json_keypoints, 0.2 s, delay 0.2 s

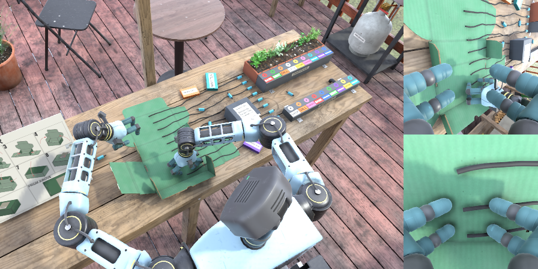R 480 -25 -1, 0 0 -100, 0 -100 0, 40, tips 19 -28 112, 19 28 112, -19 28 112, -19 -28 112. L 614 133 175, 20 -66 -73, -4 -75 66, 39, tips 19 28 112, 19 -28 112, -19 -27 112, -19 28 112. Base. Camera -77 274 1171, 48 -31 -82, -46 -88 7
{"right": {"points": [479.8, -25.6, 118.8, 480.0, 4.5, -1.1, 480.2, -55.0, -1.2], "thumb": [18.6, -27.9, 112.2], "index": [18.6, 27.8, 112.0], "middle": [-18.6, 27.8, 112.0], "ring": [-18.6, -27.9, 112.1]}, "left": {"points": [590.0, 211.9, 262.5, 612.6, 111.1, 194.7, 615.1, 155.5, 155.4], "thumb": [18.6, 27.8, 112.0], "index": [18.6, -27.8, 112.1], "middle": [-18.6, -27.5, 111.8], "ring": [-18.6, 27.6, 112.1]}, "base": [0.0, 0.0, 0.000]}

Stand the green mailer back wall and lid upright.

{"right": {"points": [479.3, -26.2, 107.3, 479.1, 4.9, -12.7, 479.7, -57.2, -12.7], "thumb": [18.6, -30.8, 114.0], "index": [18.6, 29.2, 113.4], "middle": [-18.6, 31.8, 115.0], "ring": [-18.6, -32.8, 115.0]}, "left": {"points": [644.7, 155.2, 188.8, 685.9, 61.1, 120.0, 690.9, 108.0, 84.3], "thumb": [18.6, 28.2, 112.4], "index": [18.6, -27.7, 112.1], "middle": [-18.6, -27.2, 112.5], "ring": [-18.6, 27.3, 112.8]}}
